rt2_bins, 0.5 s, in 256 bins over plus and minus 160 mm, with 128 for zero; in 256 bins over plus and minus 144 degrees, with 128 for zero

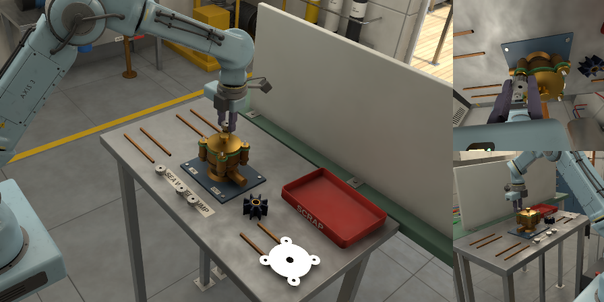R 618 -137 119, 0 0 -100, 7 -100 0, 25. Base. Camera 31 -811 717, 52 60 -60, 78 -63 4

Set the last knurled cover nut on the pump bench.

0 134 132 128 128 128 164 202 128 128 128
